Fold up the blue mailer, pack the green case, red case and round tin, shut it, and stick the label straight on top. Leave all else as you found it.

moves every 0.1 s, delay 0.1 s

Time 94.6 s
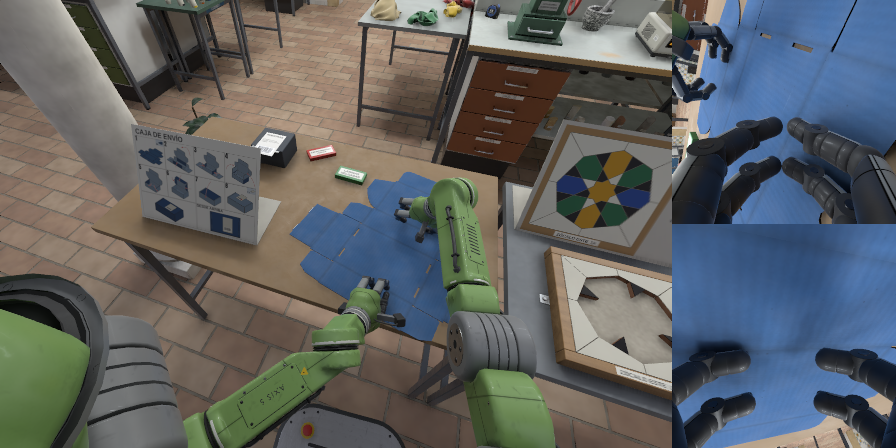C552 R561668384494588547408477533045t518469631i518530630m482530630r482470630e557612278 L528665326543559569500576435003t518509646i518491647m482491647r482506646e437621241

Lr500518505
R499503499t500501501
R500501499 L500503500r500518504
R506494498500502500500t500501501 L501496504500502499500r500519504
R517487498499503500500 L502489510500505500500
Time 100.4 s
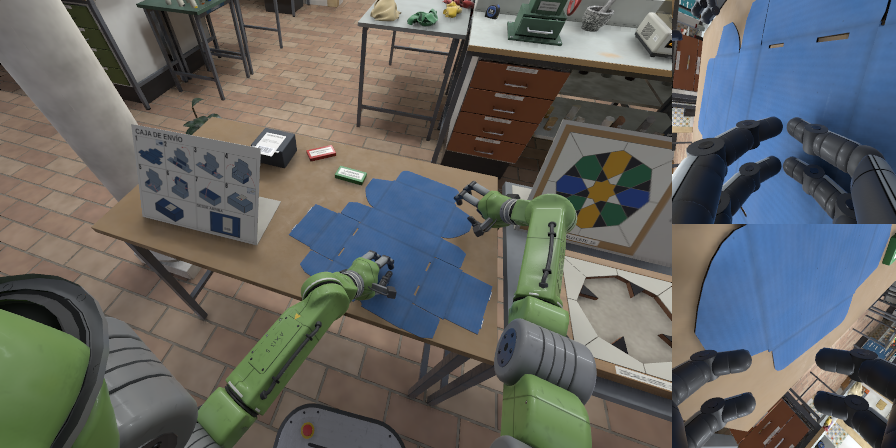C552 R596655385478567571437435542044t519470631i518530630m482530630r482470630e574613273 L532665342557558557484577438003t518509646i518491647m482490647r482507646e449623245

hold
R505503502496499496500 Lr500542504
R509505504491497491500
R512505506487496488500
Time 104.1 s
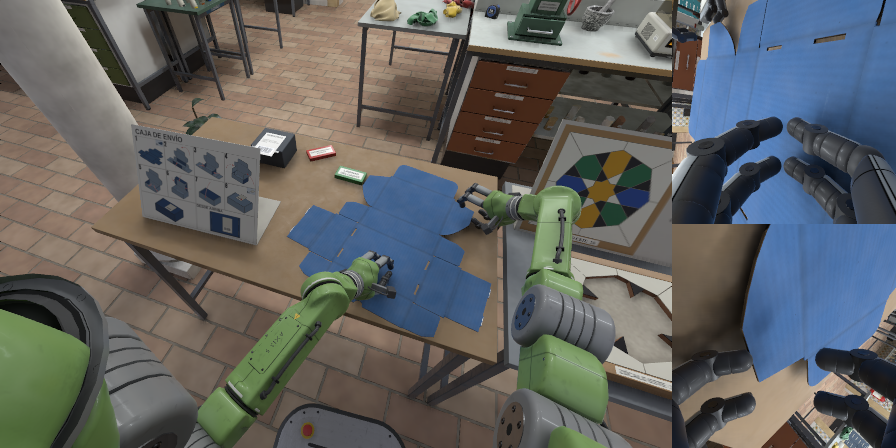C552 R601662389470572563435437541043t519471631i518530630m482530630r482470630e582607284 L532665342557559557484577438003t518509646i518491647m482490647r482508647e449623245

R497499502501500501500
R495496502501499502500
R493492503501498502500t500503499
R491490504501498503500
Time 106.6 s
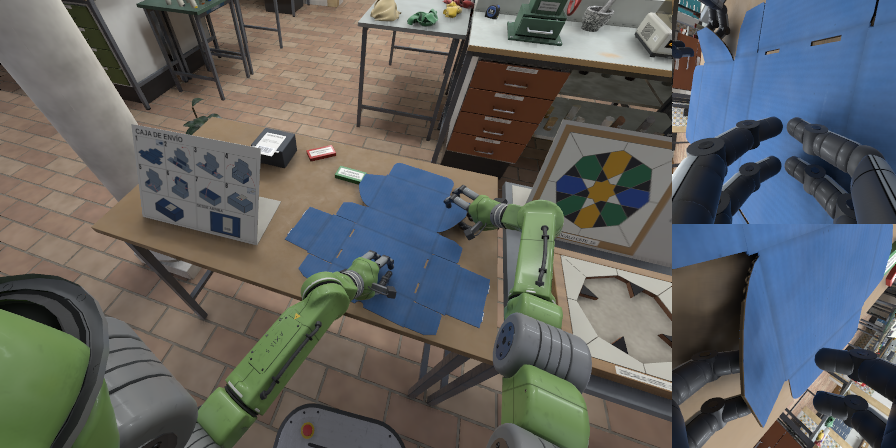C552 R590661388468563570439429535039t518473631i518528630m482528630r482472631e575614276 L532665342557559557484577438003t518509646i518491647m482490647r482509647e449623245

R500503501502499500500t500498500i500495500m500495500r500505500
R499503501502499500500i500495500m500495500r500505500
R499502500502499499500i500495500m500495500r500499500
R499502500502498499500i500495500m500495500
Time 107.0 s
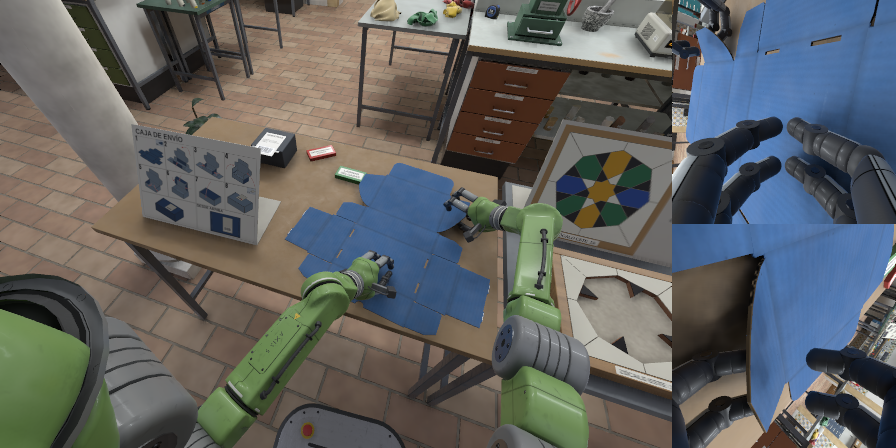C552 R589661388467561572438429532035t518471631i518522630m482522630r482475631e575616275 L532665342557559557484577438003t518509646i518491647m482490647r482509647e449623245

R499503500i500495500m500495500r500498500
R499504500501499500500i500495500m500495500
R499504500501499500500i500495500m500495500 Lr500541504
R500503500502499500500i500495500m500495500
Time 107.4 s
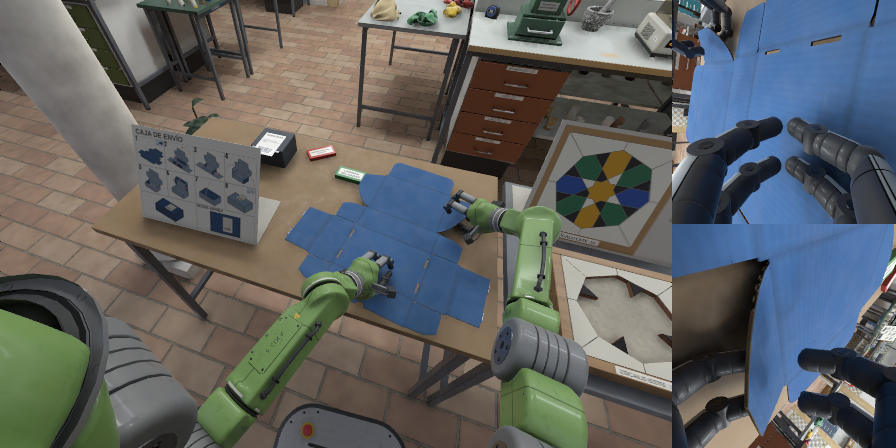C552 R589662387466560572437429530029t518471631i518516630m482516630r482473631e575616275 L532665342557559557484577438003t518509646i518491647m482491647r482509647e449623245

R499503500502499499500i500495500m500495500
R499504501i500495500m500495500
R499505501501499500500t500499500i500495500m500495500
Ri500495500m500495500
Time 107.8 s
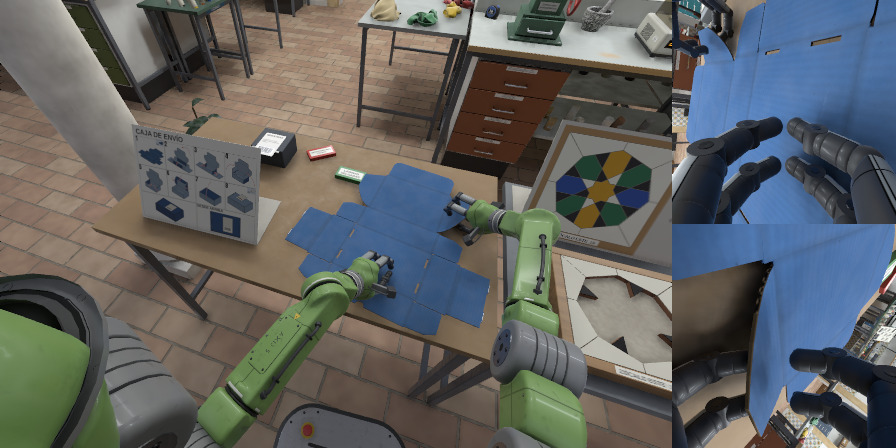C552 R589662387466559573435429527022t518472630i518511630m482510630r482473631e575617274 L532665342557558557484577438003t518509646i518491647m482490647r482509647e449623246

Ri500495500m500495500 Lr500540503
Ri500495500m500495500
Rt500506500i500499499m500499499r500503499
Rt500510499i500495497m500495497r500508497 Lr500540504
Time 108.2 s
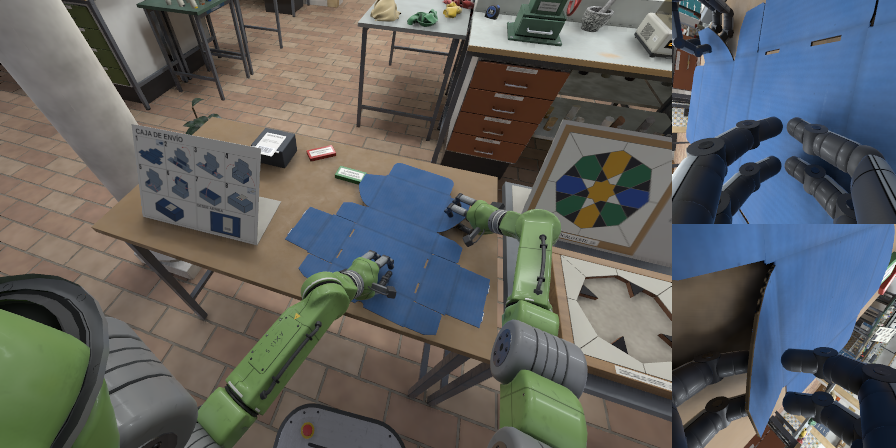C552 R589663387466559573435429527015t518474630i518505630m482505630r482473631e575617274 L532665342557558557484577438003t518509646i518491647m482491647r482509647e449623246

Rt500512498i500492495m500492495r500512496
Rt500508498
Ri500495498m500495498
Rt500503500m500498500r500504500
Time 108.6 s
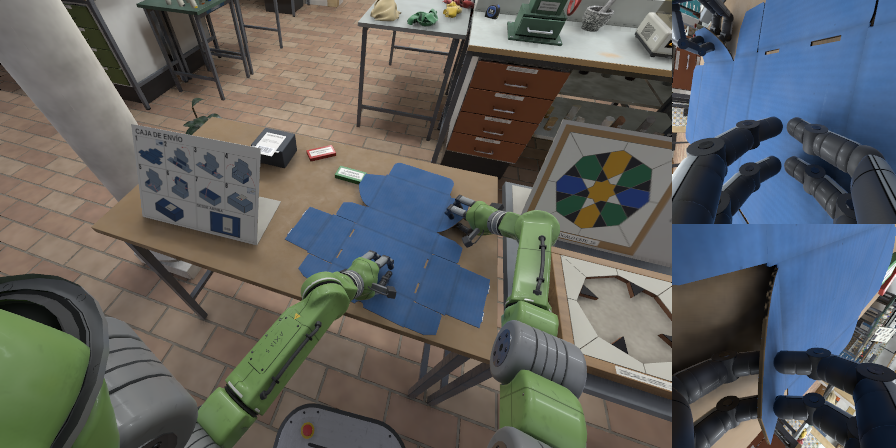C552 R589663387465559573436428527001t518484629i518501628m482499626r482482628e575617274 L532665342557559557484577438003t518509646i518491647m482491647r482509647e449623245

Ri500495498
R500500501501499500500t500504498i500494496m500496498r500506498
R500497500503499499500t500504498
R500494499504499498500
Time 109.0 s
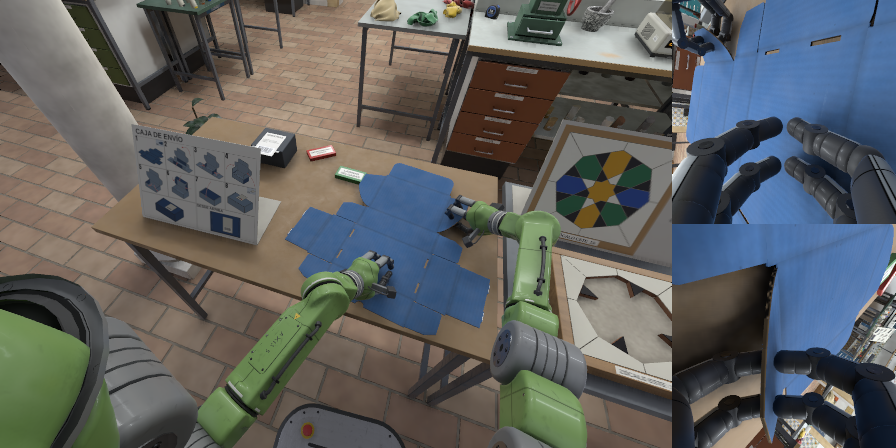C552 R588663387465557574435428525000t518485629i518501628m482499627r482482629e575618273 L532665342557559557484577438003t518509646i518491647m482491647r482509647e449623245

R500493498504499498500i500493496r500505498
R500494498504499499500
R500496499503499499500
R500498499502499499500
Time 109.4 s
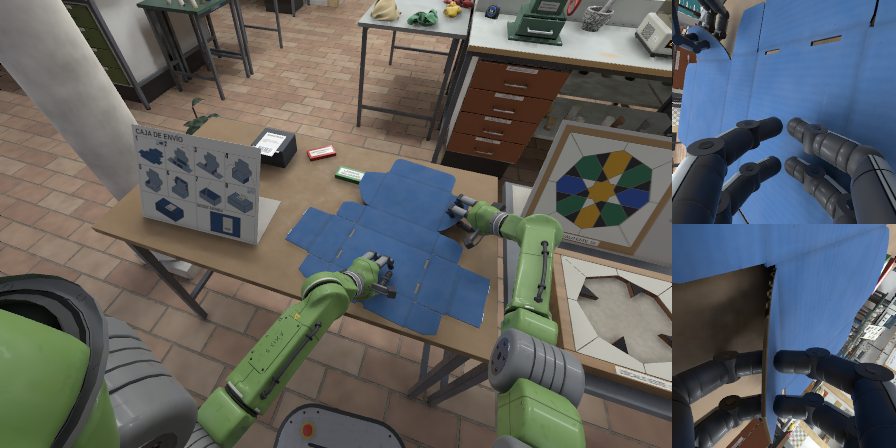C552 R588660386465554577433428520000t518485629i518501629m482499627r482483629e574619271 L532665342557559557484577438003t518509646i518491647m482490647r482509647e449623245

R500498500502499500500
R500498499502499500500
R500498499502499499500
R500498499502499499500
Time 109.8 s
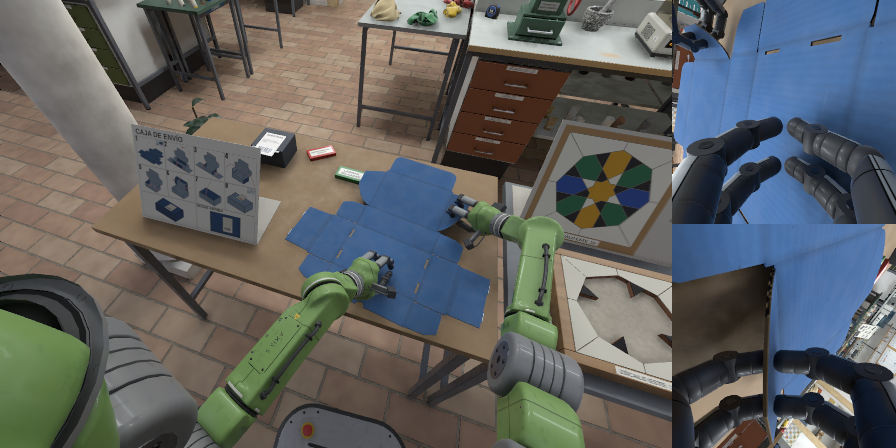C552 R588659386465552578433428517000t518485630i518500629m482499627r482483629e574620270 L532665341557559557484577438003t518509646i518491647m482491647r482509647e449623245

R500498499
R501497499501499499500
R501497499501499499500
R500498499501499500500
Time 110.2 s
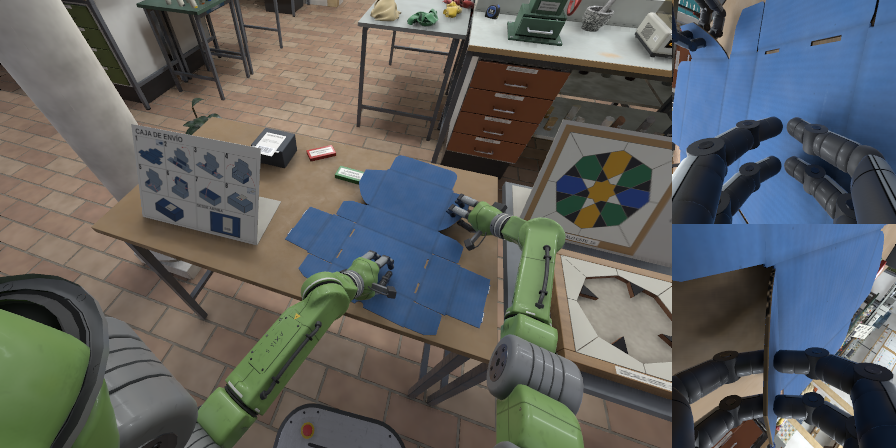C552 R588658386464550579432428515000t518485630i518500629m482499627r482483629e573621269 L532665341557559557484577438003t518509646i518491647m482490647r482509647e449623245

R501499499501499500500
R501500500
hold
hold
R499490494504493499500
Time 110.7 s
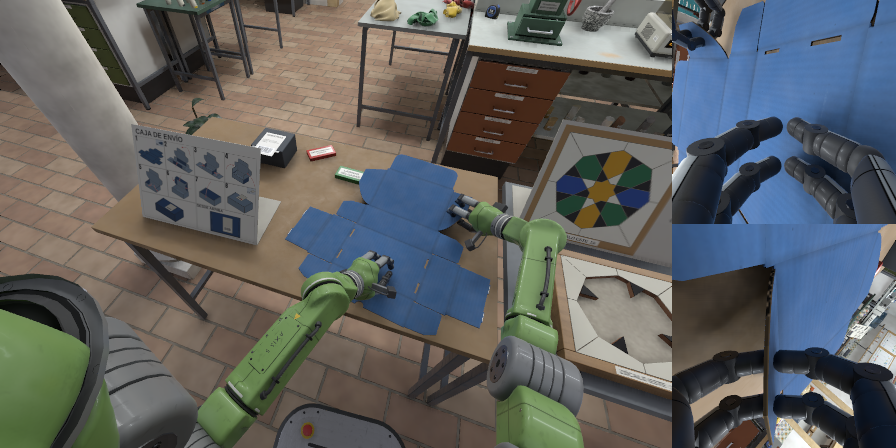C552 R588657385463549579432428513000t518485630i518500629m482499627r482483629e573621269 L532665341557559557484577438003t518509646i518491647m482491647r482509647e449623245

R497481488508486497500
R495477483510481495500i500494495m500495497r500503499
R493476481510478493500
R492477478508475490500
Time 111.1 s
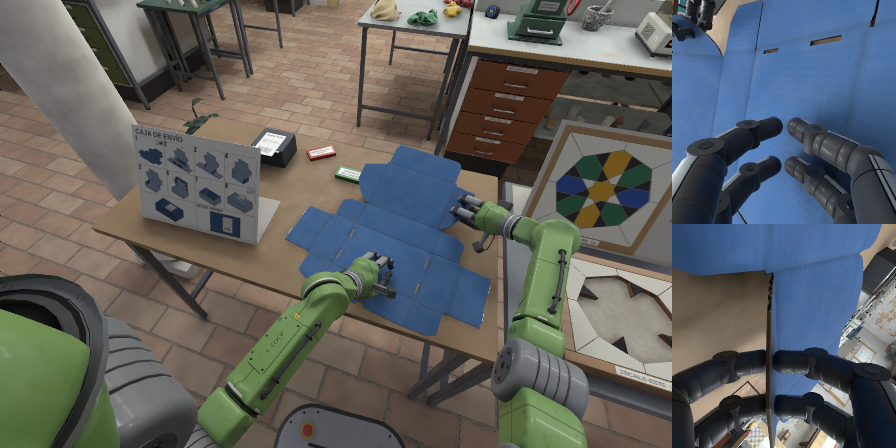C552 R586651381453544577428431495000t518484630i518499628m482499627r482483629e575621268 L532665341557559557484577438003t518509646i518491647m482490647r482508647e449623245

R491479477507472487500
R489482476507472484500
R488485475507473482500
R488488475508474481500m500498498r500507498
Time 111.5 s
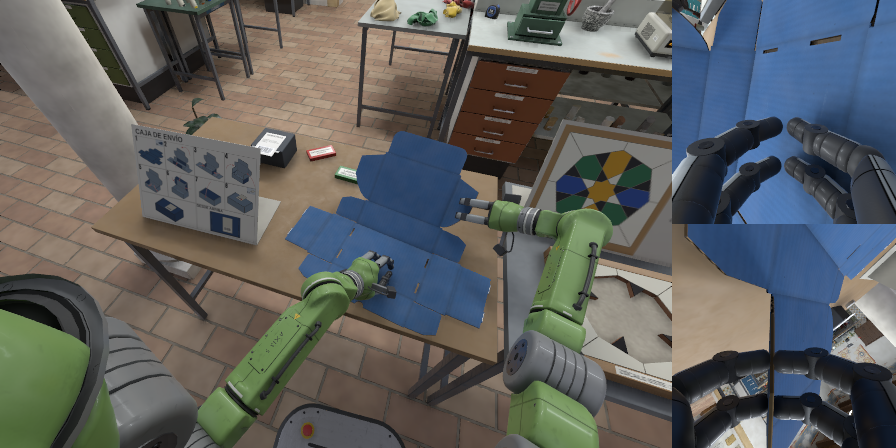C552 R581641370434548559425450456000t518484630i518500629m482497626r482480629e579616270 L532665341557559557484577438003t518509646i518491647m482490647r482508647e449623245

R487490476509475480500m500499499
R487493476510477478500e492494496 Le499505498
R486496477511478476500i500493494
R486498477511480475500
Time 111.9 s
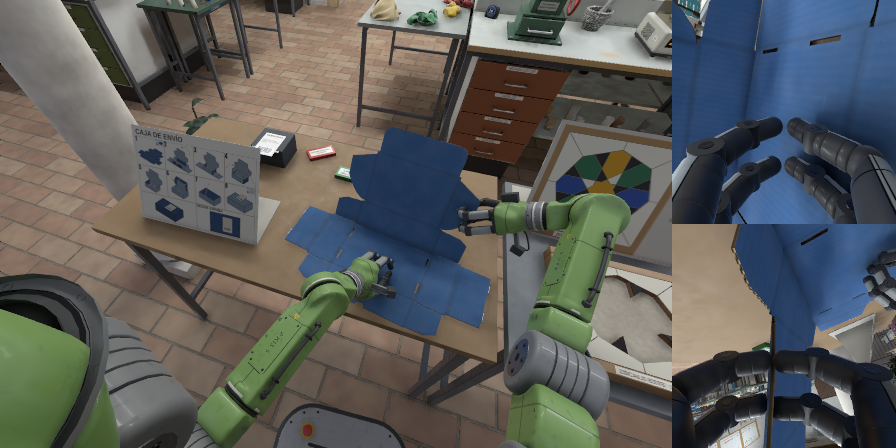C552 R576638358435561544433481428000t518485630i518500629m482497626r482480629e575615267 L532666342557559557484577438003t518509646i518491647m482491647r482508647e449623245

R485500477512483475500
R484503476514485474500
R483505475516488474500m500499500
R483508475517490474500
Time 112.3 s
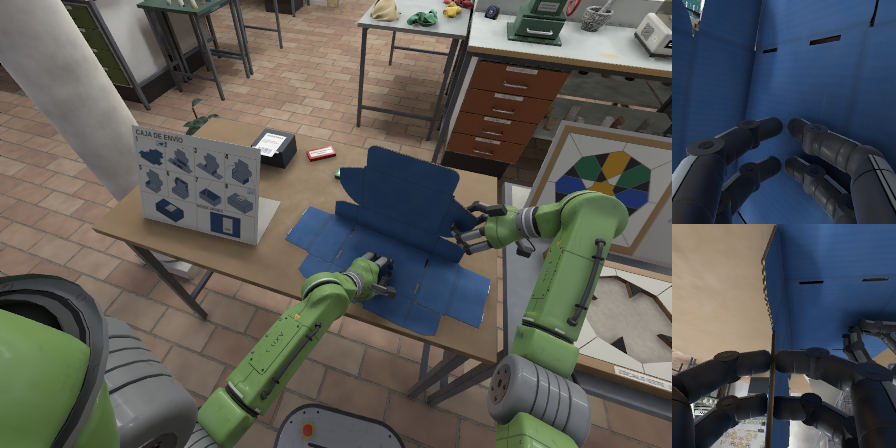C552 R571639348451575544451518415000t518485629i518501629m482497626r482481629e566622256 L532666342557559557484577438003t518509646i518491647m482491647r482508647e449623245

R483511475518493475500r500506499
R483515476519496478500m500498499
R485515478519498481500i500492493
R488512484515499486500
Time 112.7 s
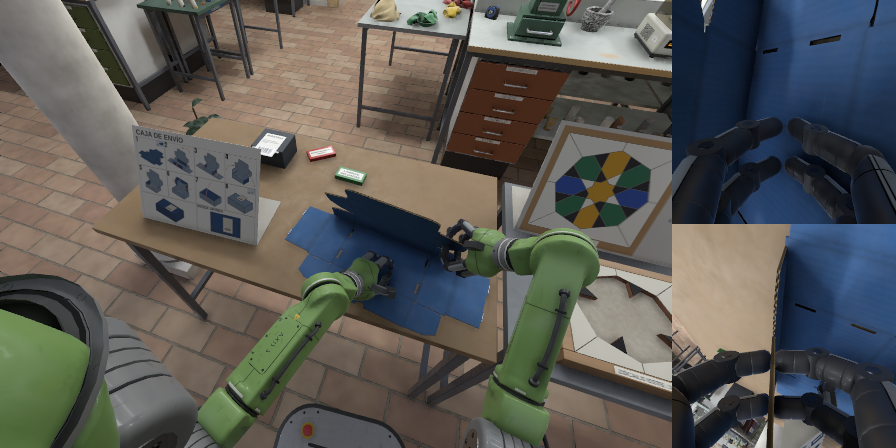C552 R566644338473574561470554421000t518485629i518500629m482498626r482482629e553634235 L532666342557559557484577438003t518509646i518491647m482491647r482508647e449623246

R492508491510500491500
R496505497505500496500
hold
hold
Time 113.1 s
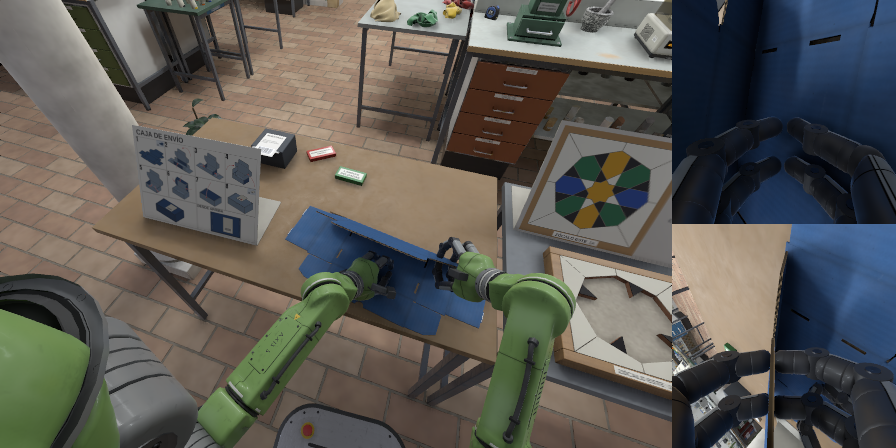C551 R563646334481569570477566429000t518485629i518500628m482498626r482482629e550636226 L532666342557559557484577438003t518509646i518491647m482491647r482508647e449623246

R504493512491500507500
R509486522483500515500
R513483529479501521500
R514486530479503524500
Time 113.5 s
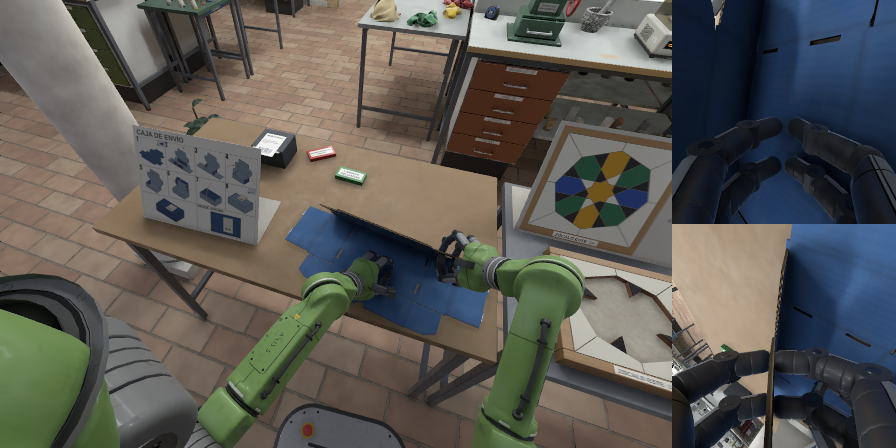C551 R566643339470575559468551420000t518485629i518500627m482498627r482483629e558630244 L532666342557558557484577438003t518509646i518491647m482491647r482508647e449623246

R514487529481506525500 Lr500540504
R513490529482509525500i500494496m500497498r500504498
R513494529483511525500
R513496528484513525500
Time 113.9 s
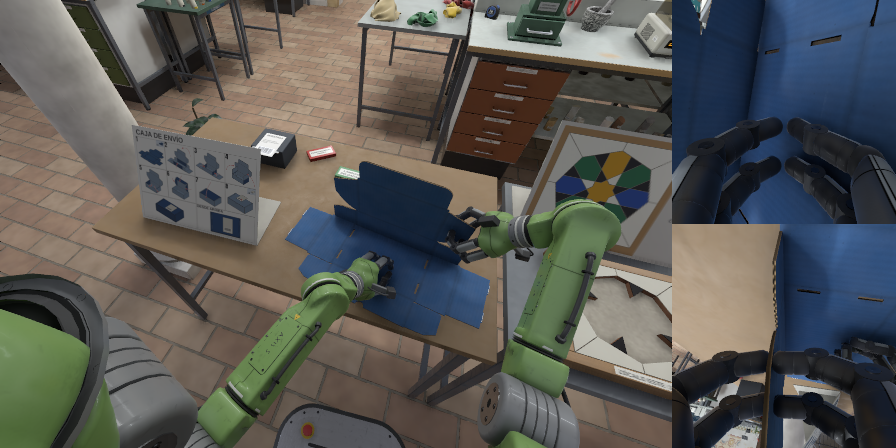C552 R571639348450575544451517414000t518484629i518500627m482498627r482483630e567621259 L532666342557559557484577438003t518509646i518491647m482491647r482508647e449623245

R512499526487515525500
R511502525489517523500
R509503521492516519500
R506504516494513514500i500495498m500496497
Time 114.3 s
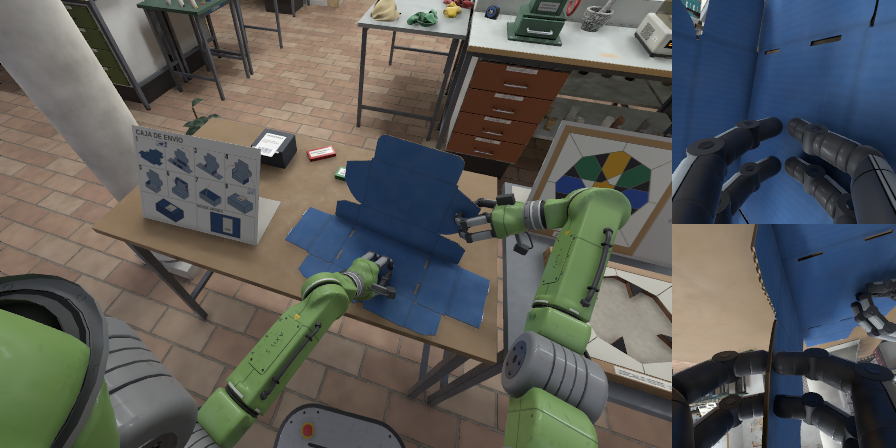C552 R576638358433562541436480426000t518484629i518500626m482498627r482483630e577614269 L532666342557559557484577438003t518509646i518491647m482491647r482508647e449623245

R503503510497508507500
R500502505499504503500
R499502502
hold
